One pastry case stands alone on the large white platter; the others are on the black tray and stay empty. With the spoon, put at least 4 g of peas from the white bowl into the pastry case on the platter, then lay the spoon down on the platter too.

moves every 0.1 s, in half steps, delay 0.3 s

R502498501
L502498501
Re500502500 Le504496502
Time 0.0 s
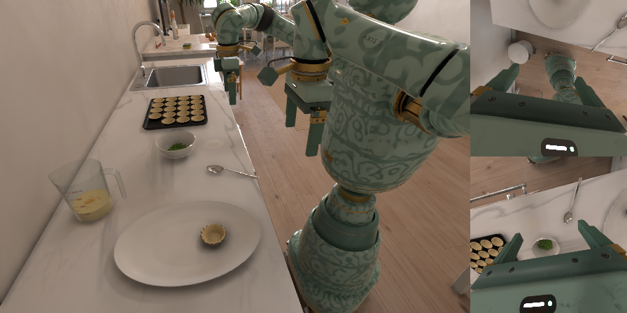C535 R493577449499600500516500401110e523527514 L531570364500600500484500599110e580533315

Le509488504
Le515482505
R500498500 L500498500e514480507
Le513484504
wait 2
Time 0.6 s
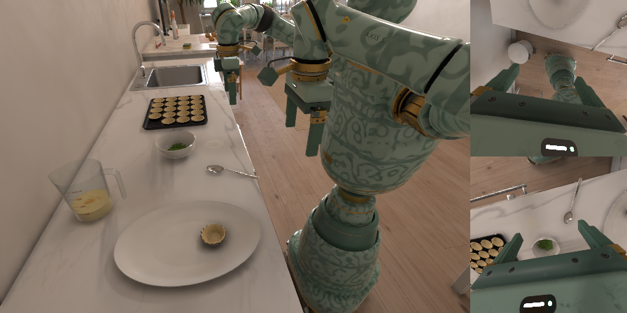C535 R493577449499600500515500401110e523528514 L531570364500600500484500599110e582530316

hold
L502500501
hold
R500504500 L502502501
R500512500e498510499 L500512500e498510499
R500526500e495524502 L498526499e498520499
R498540499e490536502 L498540499e498528499
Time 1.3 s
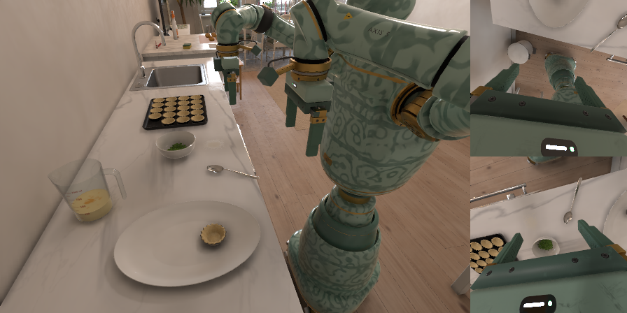C535 R493577449499600500516500401110e523528514 L531570364500600500484500599110e583529316

R498550499e487542503 L498550499e503528499
R500552500501500498500e487544505 L500550500e504524502
R500546500e487542505 L500544500499500497500e504520504
R500540500e488540505 L500540500e505516507
R501540503e487542507 L500542500e513510511
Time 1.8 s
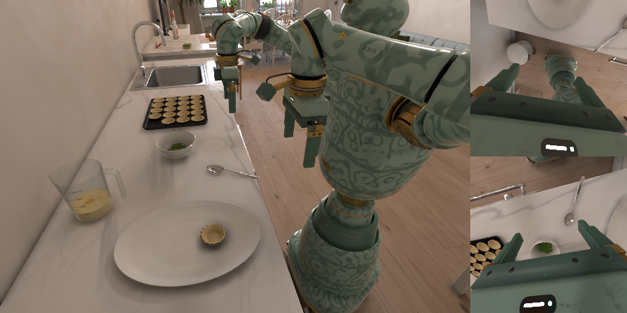C535 R493587448500600500516500401110e521537515 L531579364500600500484500599110e583536316

R502542501e486544506 L500544500e518504513
R502544501e486544506 L500546500e512512512
R500544500e486544506 L494552499501498498500e497528505
R500540500e487544505 L487554498502500496500e484540501
R500540500e486544506 L486556497500500496500e477546497
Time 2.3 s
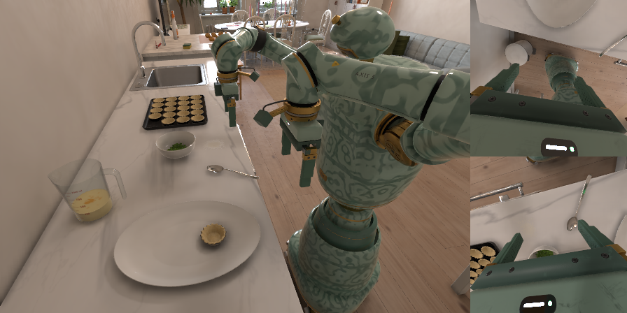C535 R493598449500600500516500401110e517549516 L530591364501600500485500599110e585539318

R503540499e486542506 L486558497501500494500e473548496
R504536500e486540506 L487554498501500494500e475546496
R504526500499500502500e488534505 L489542499e481544497
R504514502e494524504 L494524499e489532499
R504502502 L500508500500500500500
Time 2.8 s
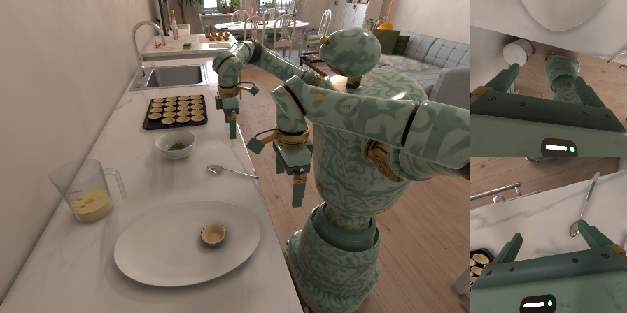C535 R493609448500600500516500401110e514560517 L527606363505600501484500599110e580550318

hold
hold
L500502500
hold
hold
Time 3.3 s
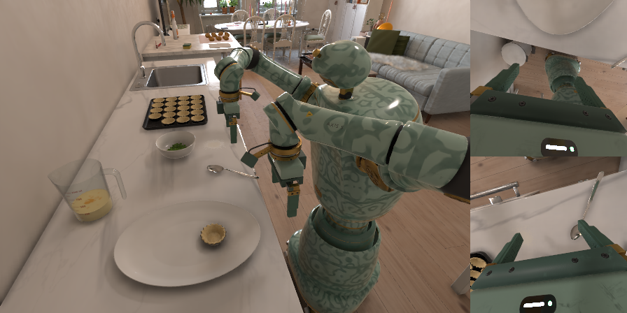C535 R493611449499600499515500401110e513562518 L526610363506600501484500599110e579554318

R503500499500502500500
R501500498502508501500
R502500496503514504500
R501498494503520504500
R502498492502526505500
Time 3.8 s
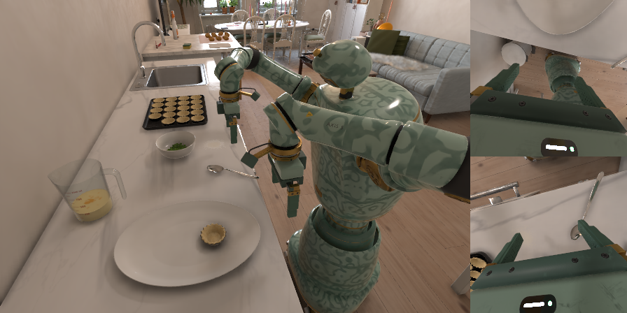C535 R493612448499600500514500401110e513563518 L526610363507600501484500599110e579554318

R502500492504534506500
R502500492503538508500
R501498489502542510500
R502498487501548512500e504486479
R501498485503554513500
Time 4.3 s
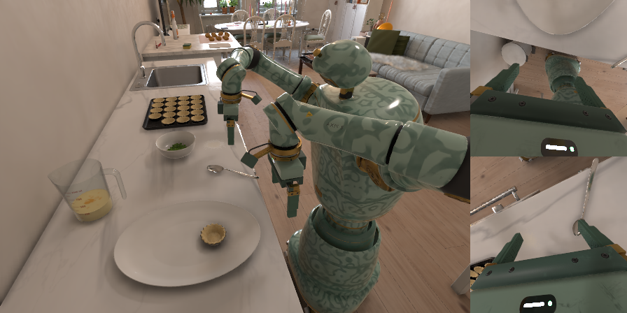C535 R493612447495600503491503400110e513561515 L526610363507600501484500599110e579554318

R502498483502558514500
R502500483498562517500
R502500483497564519500e505486476
R502498483494566521500e507484472
R503496481493570523500e506486474
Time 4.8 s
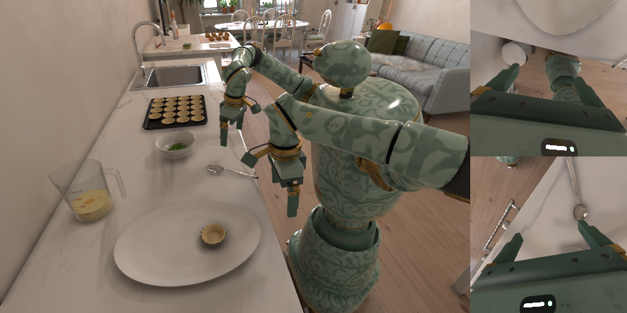C535 R493611443487599509446500416110e513558509 L526610363507600501484500599110e579554318

R504498479490572524500e505488467
R502498479488574525500e507486468
R504498479486574529500e509486469
R504498479483574530500e509488464
R504498478480572530500e510488467
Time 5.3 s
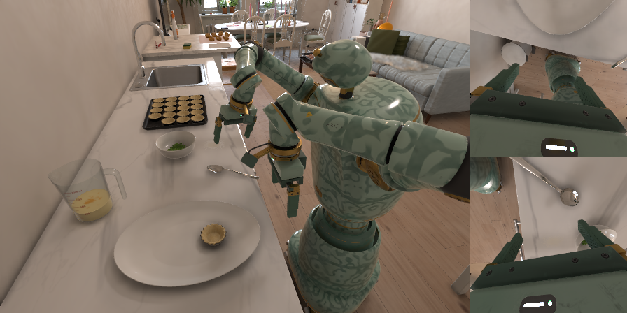C535 R494611438475596514409482463110e515555501 L526610363507600501484500599110e579554318

R504496478478572531500e511488470
R504496478475570532500e512488468
R504498479472568533500e512490468
R505498480471566532500e512490470
R505498480469564531500e512492470
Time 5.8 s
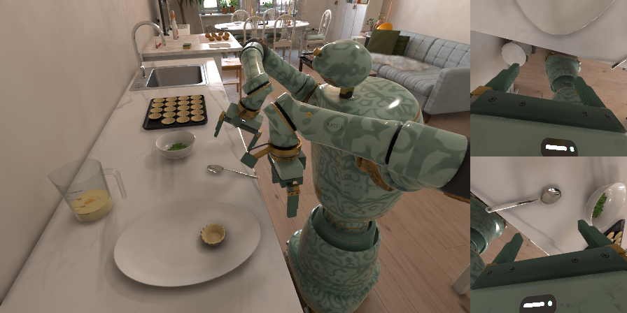C535 R494611432461590519415457530110e518551492 L526610363507600501484500599110e579554318

R505498480469560531500e512492470
R504498482469556531500e512492470
R506496483468552529500e513492473
R506498483469548527500e512494475
R504498484470544525500e512496477
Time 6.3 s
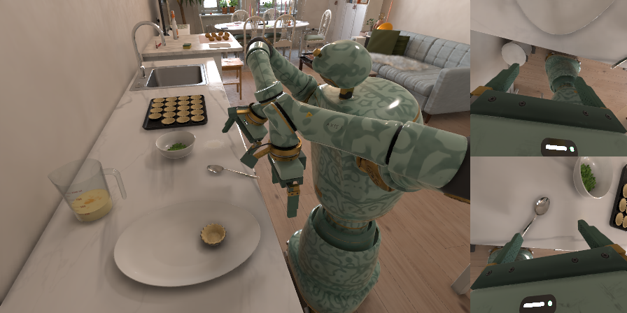C535 R495610427448583522461454580110e521549484 L526610363507600501484500599110e579554318

R504498484471540523500e511496479
R504498487471534522500e509496482
R505498489474530521500e510496485
R504498491478526518500e510496485
R504500491479522514500e507498486
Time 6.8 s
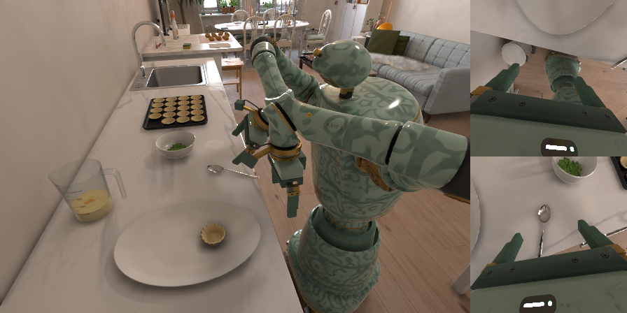C535 R496610422439576523506476597110e524548478 L526610363507600501484500599110e579554318

R504498493483518512500e505498489
R503500495487514509500e504500491
R502500496490510506500
hold
hold
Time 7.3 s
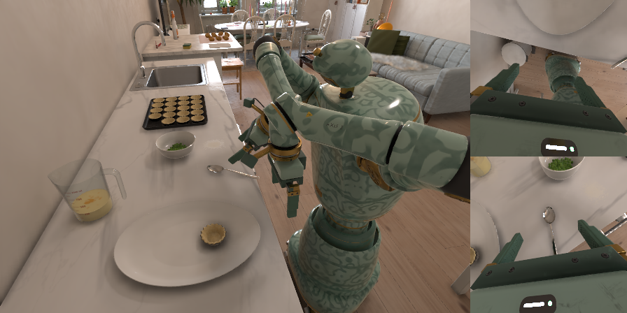C535 R497610420434571523529496596110e526547475 L526610363507600501484500599110e579554318

R502498501500500500500
hold
hold
R499512502502498505485
R496528504502498510460
R492548507504496515461
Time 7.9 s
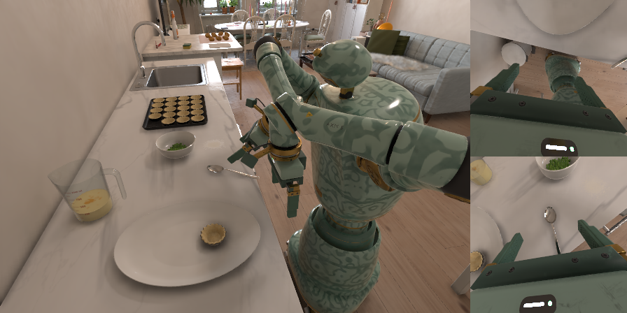C535 R497610420433571522532500595110e526547475 L526610363507600501484500599110e579554318

R490560511506496519465
R490564511508494520500
R491562509506494519495
R495554506503496513500
R498544504501498507500
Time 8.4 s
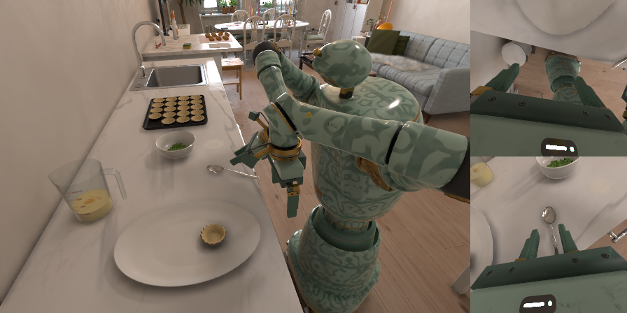C535 R495621421425562523529500596039e524551471 L526610363507600501484500599110e579554318

R501528503
R502516501
hold
R502502501
hold
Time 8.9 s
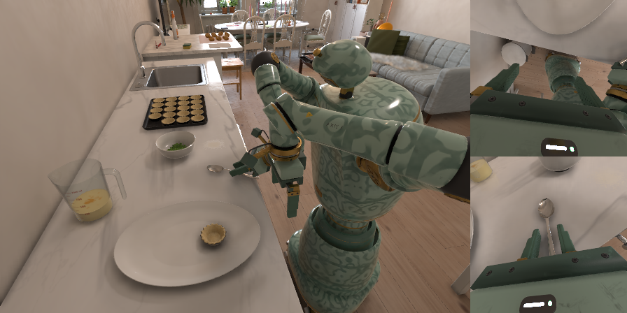C535 R494633422419555522527500596034e523557464 L526610363507600501484500599110e579554318

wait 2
R500504500
R500508500
R502510501
R502510501
R502498501
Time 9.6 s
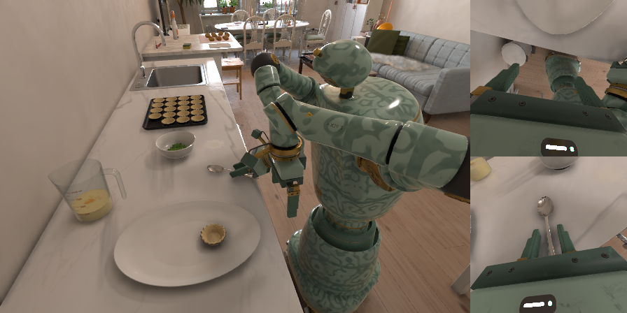C535 R494634422419555523527500596034e522558463 L526610363507600501484500599110e579554318

hold
hold
hold
hold
R500500500
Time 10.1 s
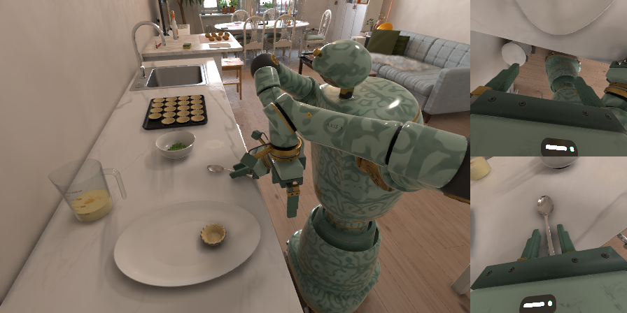C535 R494634422419555523527500596034e522558463 L526610363507600501484500599110e579554318

hold
R503496499 L502498496
R503492499500500500483 L502498492e500512491
R505494498 L500500482e501520485
R504500500500500500478 L499500475e504524484
R503504499 L499498466e508528479
L500498460e509534478
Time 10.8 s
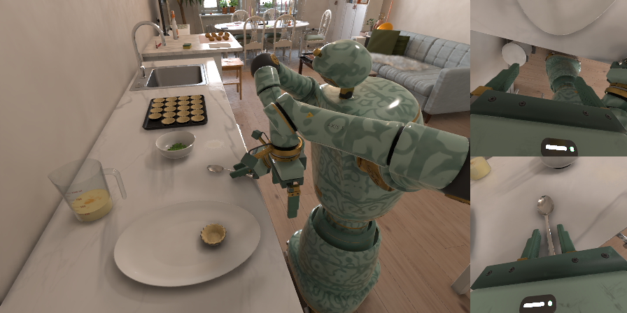C535 R494633422419555522527500596017e523558463 L526610362507600501484500599110e579556316

R500496500 L499498453e512534477
R498482504499500497500 L497500447e516528481
R495456506499500493500 L496498445
R490436511496500489500 L499498444
R480422517495502484500 L499498439
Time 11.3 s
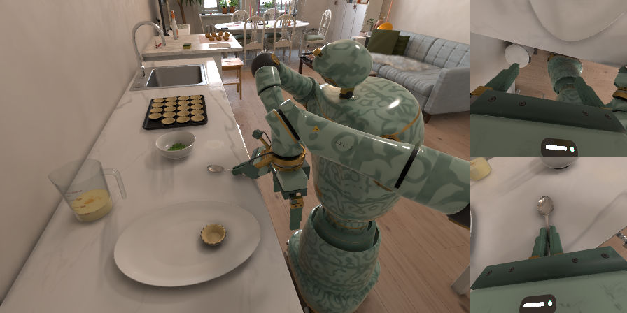C535 R494633422419555522527500596007e523557464 L525610352507600502484499599110e582564311

R470416525494502477500 L498500436
R455426536492500471500 L497498438
R442442545491500469500 L498498441
R434456552490500466500 L499498444
R434466552491500464500 L499498444
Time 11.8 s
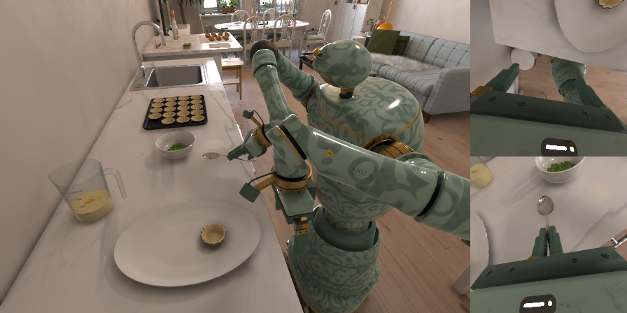C535 R489615426429567520527500596007e521549483 L525610336507600502484499599110e586570307

R433472554491500464500 L499498448
R433474554490502466500 L498498454e504518493
R436476553490502466500 L499500462
R440478548491500469500 L500500469
R454484538494500477500 L500498478499500502500
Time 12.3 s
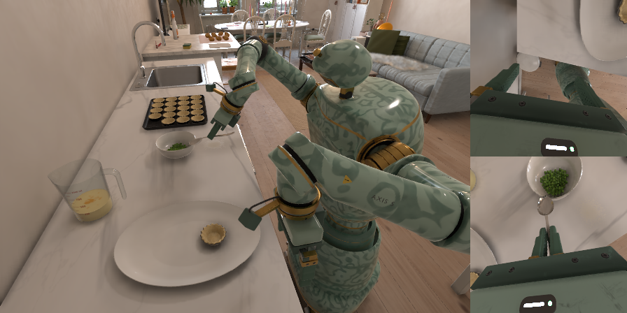C535 R472605440454588513527500596007e516553503 L524610321507600502484500599110e589574305

R470488525496500485500 L500498487
R486492511
R496496503
R502498501500500500500
hold
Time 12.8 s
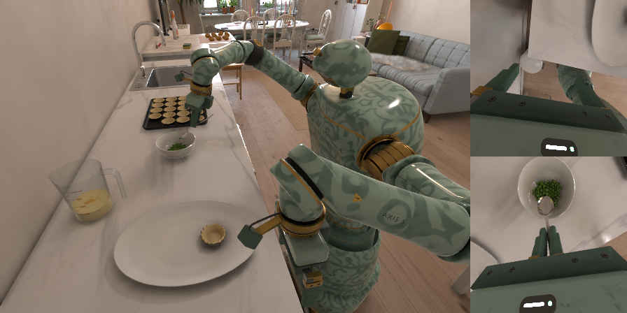C535 R460601450475596508528500596007e514555504 L524610315506600501484500599110e589576305

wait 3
L503498499
hold
L502498501
hold
hold
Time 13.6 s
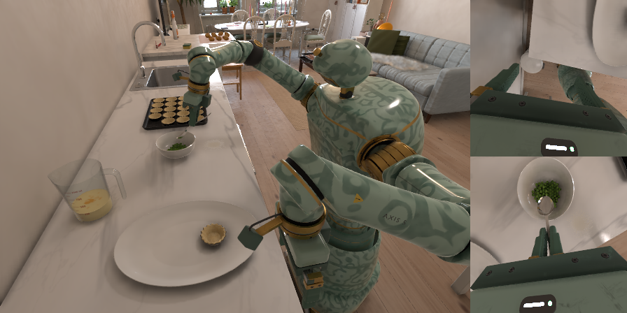C535 R460601450475597508528500596007e514555504 L524610315506600501484500599110e589576305

R501504503496500494500
R501510503495500484500
R500518504493500474500
R500522504491500469500
R500524504490500466500
R500522504491500469500
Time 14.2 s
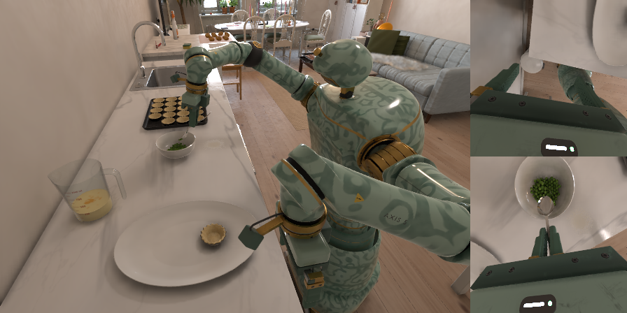C535 R460603450485599504528500596007e513558503 L524610315506600501484500599110e589576305

R500524504495500479500
R498524504498500490500
R499520502
R499516502
R495512502
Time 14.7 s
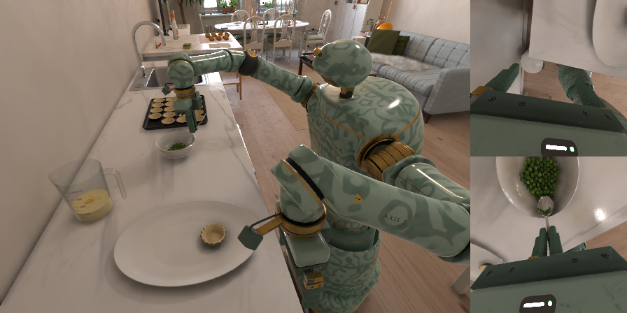C535 R459610451507600498527500596007e509564499 L524610315506600501484500599110e589576305

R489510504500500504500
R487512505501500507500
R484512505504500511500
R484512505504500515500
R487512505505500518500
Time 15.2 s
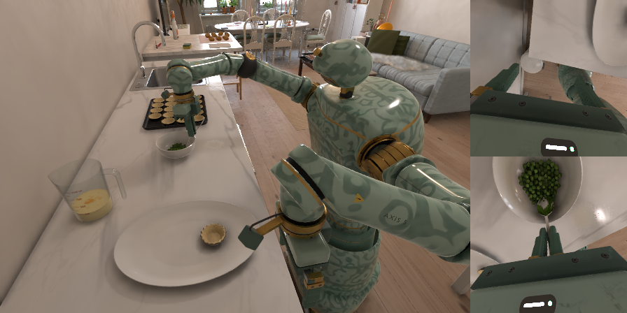C535 R457613452505600499528500596007e508566500 L524610315506600501484500599110e589576305

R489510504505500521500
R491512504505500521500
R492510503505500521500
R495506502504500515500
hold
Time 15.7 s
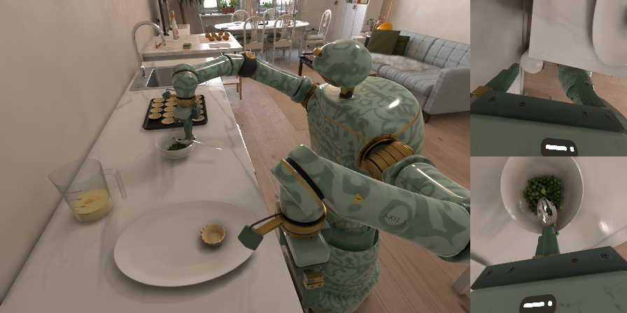C535 R453616453490599503528500596000e508566502 L524610315506600501484500599110e589576305

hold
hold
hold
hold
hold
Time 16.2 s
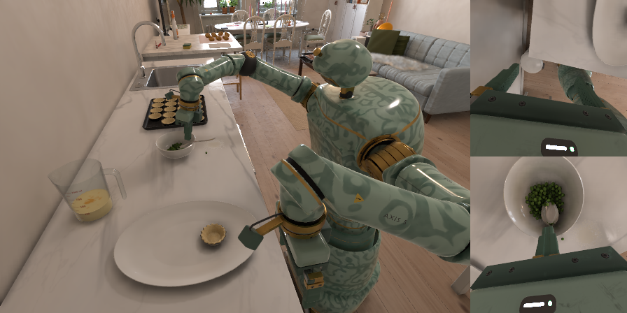C535 R452618453482598505528500596000e509566505 L524610315506600501484500599110e589576305

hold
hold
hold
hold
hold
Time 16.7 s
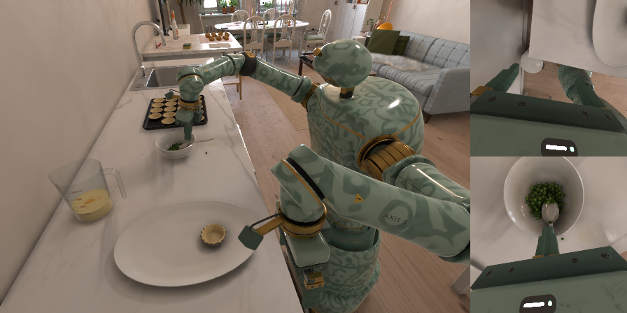C535 R452618453482598505528500596000e509566505 L524610315506600501484500599110e589576305

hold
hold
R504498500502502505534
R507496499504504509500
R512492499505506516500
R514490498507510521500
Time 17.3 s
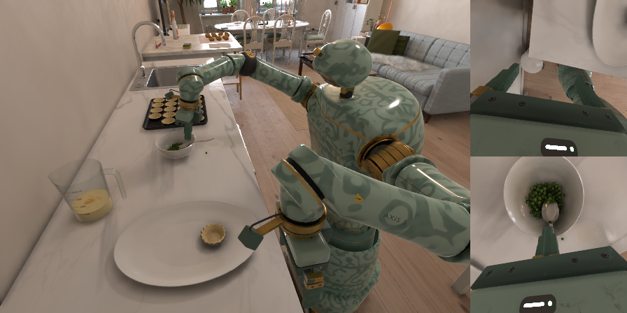C535 R452618453482598505528500596000e509565505 L524610315506600501484500599110e589576305

R516488499509512527500
R517490497511512528500
R520502496509508522500
R521514495506506514500
R517522497504504506500
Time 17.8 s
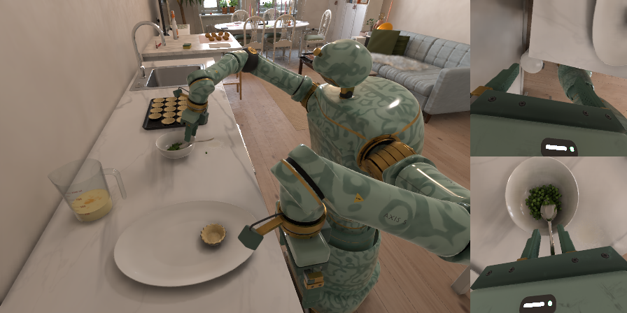C535 R455616452465593513535500594034e512561507 L524610315506600501484500599110e589576305

R513522497
R508516497
R506510496
hold
hold
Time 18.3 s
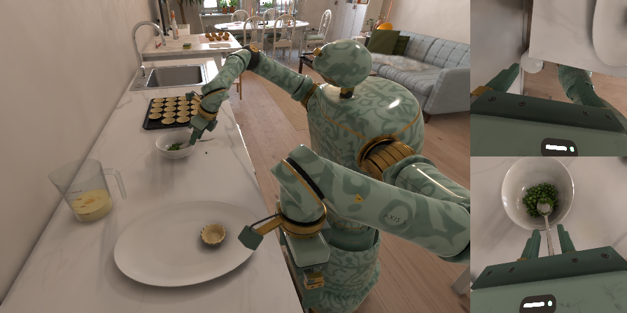C535 R459620451458589519539499592034e511561506 L524610315506600501484500599110e589576305

R502498501
hold
hold
hold
R502498501
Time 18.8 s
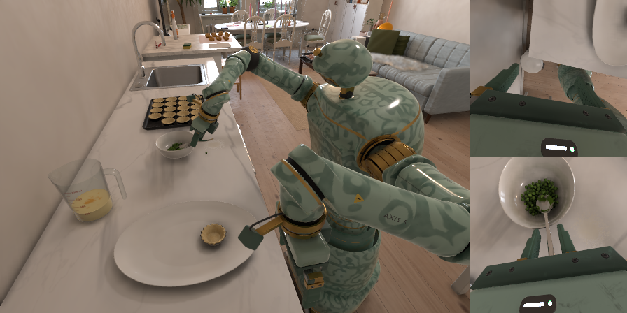C535 R460621451458589519539499592034e511561506 L524610315506600501484500599110e589576305

hold
hold
R502498501
hold
hold
hold
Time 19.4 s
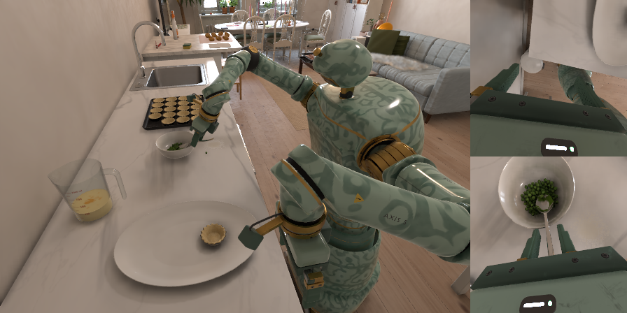C535 R460621451458589519539499592034e511561506 L524610315506600501484500599110e589576305

hold
hold
hold
R502500501499500502480
hold
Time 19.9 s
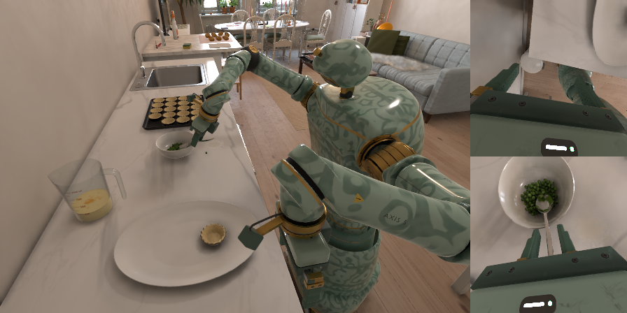C535 R460620451458589519539499592034e511561506 L524610315506600501484500599110e589576305

hold
R500498500
R500498500502500501486
hold
R502498501500500500500
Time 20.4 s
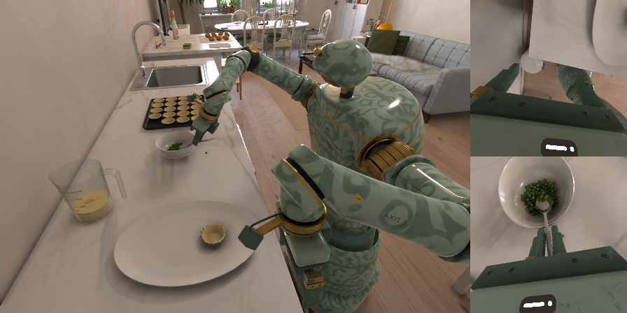C535 R460621451457589518539500592014e511561506 L524610315506600501484500599110e589576305

R502494501
R502488501
R501474498
R503460499499498497500
R504450500496494489500
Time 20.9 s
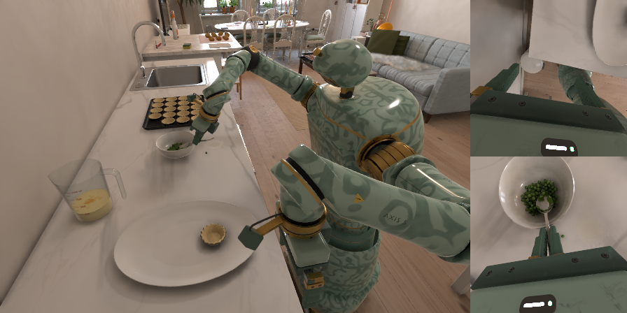C535 R460620451457588519539499592007e512560506 L524610315506600501484500599110e589576305

R509450500493490479500
R513456497489488472500
R513466497489486472500
R510476498491488478500
R507484499495492484500
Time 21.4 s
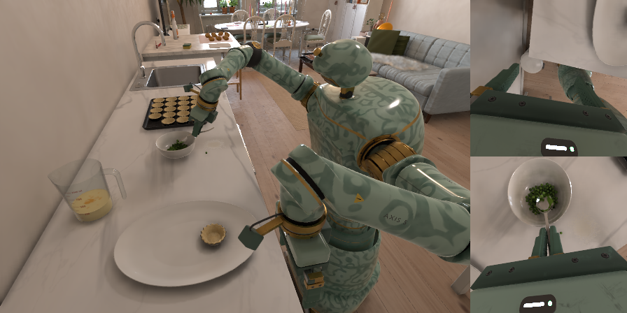C535 R461609451466593513534499594007e514557507 L524610315506600501484500599110e589576305

R504490500496496491500
hold
R502498501
hold
hold
